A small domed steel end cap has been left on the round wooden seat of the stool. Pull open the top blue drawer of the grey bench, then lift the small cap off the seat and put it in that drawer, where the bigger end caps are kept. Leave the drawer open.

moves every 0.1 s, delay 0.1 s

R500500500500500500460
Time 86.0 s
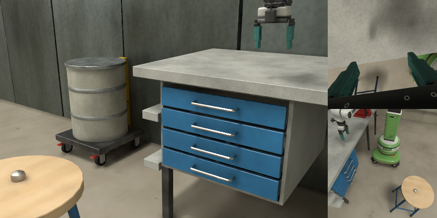C518 R592542531506600501582496442094e633475457

R498501499500499499460
R494502499500497498460
R487505498500494497500
R480509497501490495460
R472513496501487493460
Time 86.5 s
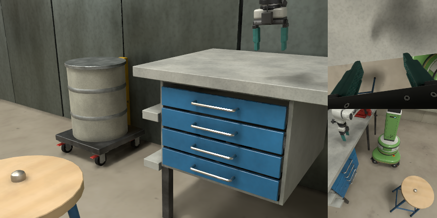C518 R589543530509600502585493448074e632475458

R468514496501485491467
R466515495501484491500
R466515495501484491500
R467514495501484491500
R467514496501484491500
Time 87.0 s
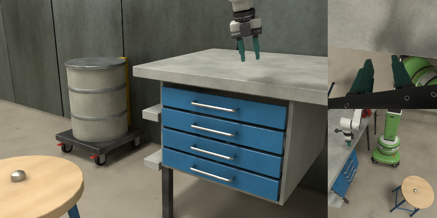C518 R571551528524597508594479473036e624477468

R467515496501484491500
R466515496501484491500
R466514496501484491500
R466514496501484491500
R467515497501484491500
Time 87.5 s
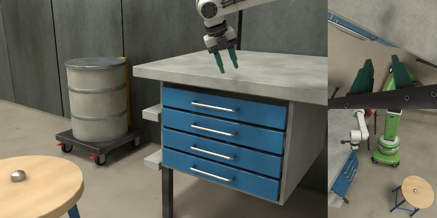C518 R554559526536591519593464501036e609480480

R469515498501484491500
R473515500501484491500
R477517503501484492500
R482518506501484492500
R486519507501484491500
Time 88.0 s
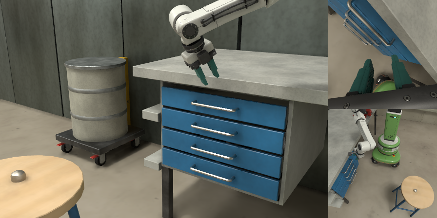C518 R539568526543585532582449526036e591482489

R491519510501484491500
R494521512501483491500
R499522515501483491500e482504500
R503522517501484492500e488511493
R507522517501485492500e493515488
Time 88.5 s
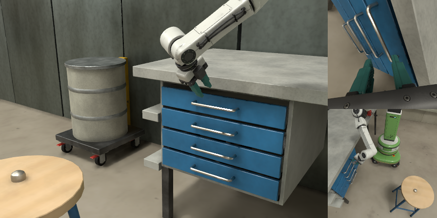C518 R536579532545576547560435547036e577483491

R508521517501486493500e495515487
R508517514500489494500e497512489
R507511510500493496500e499509492
R504506506501496498500e501505495
Re501502498
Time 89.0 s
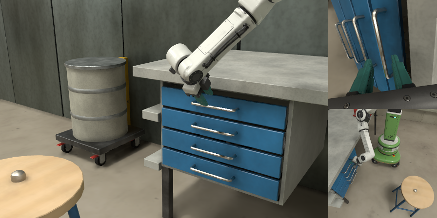C518 R540588540543571556543429556036e574490486

hold
hold
R502504503e500505494
R505510507e498511487
R509517512e495514482
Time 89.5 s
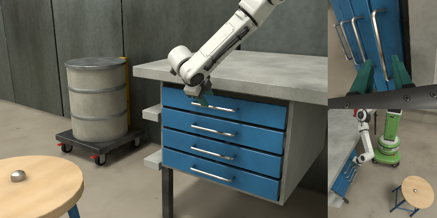C518 R540589541543570557542429556036e574491484

R512521515e489513486
R512520515500499500500e487508492
R509515512500499500486
R507511510
R505509507
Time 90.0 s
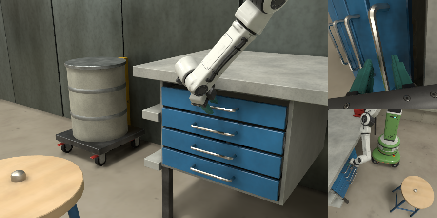C518 R546599548543570557542429557036e569497479

R503505504
hold
hold
R500500500500500500478
hold
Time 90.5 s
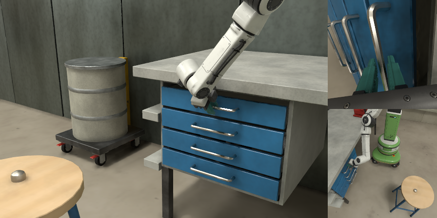C518 R547601549542570557542429557018e566498478

hold
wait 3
R498500496
R495500492e502504495
R490500485e503507490
R484500478e502507490
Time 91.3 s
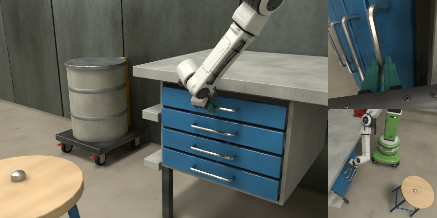C518 R547601549543570557542429556012e566498477

R479500471e501506491
R474500465e499506491
R471500460e496507489
R469500457
R468500456
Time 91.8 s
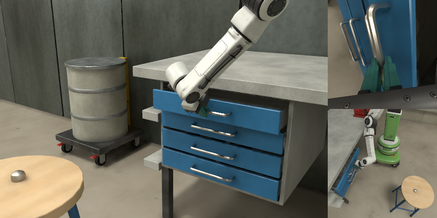C518 R537601536543570557542429556012e565501473

R468500456
R468500456
R468500456
R468500455
R468500455
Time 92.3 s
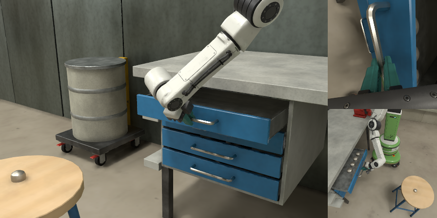C518 R521601516543570557542428556012e559505466

R468500455499499501500
R468500455
R468500455
R468500455
R468500456
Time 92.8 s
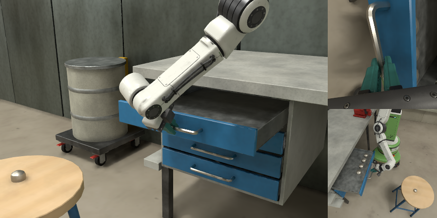C518 R506601495544570557542429556012e547508458

R469500457
R472500461
R477500467
R483500476
R489500483500499501524
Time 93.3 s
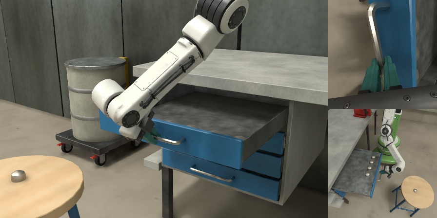C518 R492601477544570557542429556012e533507449

R493500489
hold
hold
hold
hold
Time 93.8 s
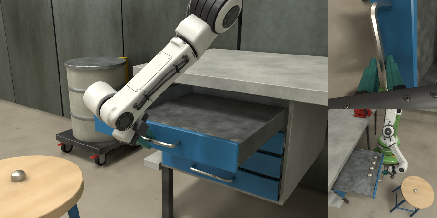C518 R489601472543570557542429556023e530507447

R500500500
hold
hold
hold
R498495497
R494490492
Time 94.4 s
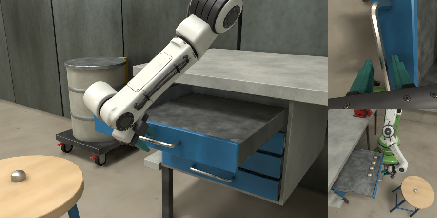C518 R489601472543570557542429556036e530507447

R486482484499499501500
R479477478497497502524
R471480474494494505500
R464487473492490508500e494495505
R462492474491488510500
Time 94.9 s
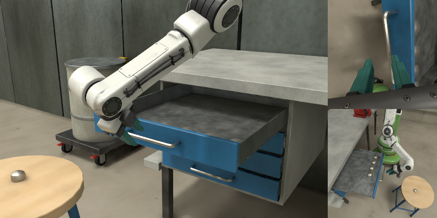C518 R479592462535576555542435563036e530506448

R463496476490488510500
R463498476489488510500
R463498476489488510500
R464497476490488510500
R464497476490487511500
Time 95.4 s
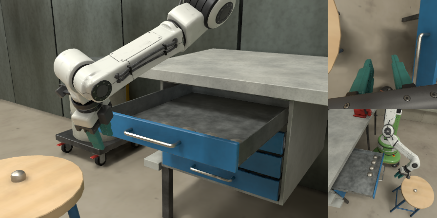C518 R459590448509589544536456582041e527504450

R463496476489487511500
R463496476489488510500
R464496475489488510500
R465497475489488511500
R464496475490488511500
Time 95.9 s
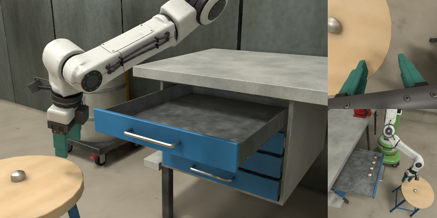C518 R439588435483595525521478595060e523502450

R464495475490488510500
R467495477490488509500
R471496480491490509500
R480497485493493507500
R488498491496495504500
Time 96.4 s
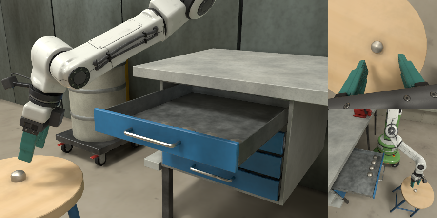C518 R422586423464593504504497600060e517499450

R494498496
hold
hold
hold
hold
R498505501
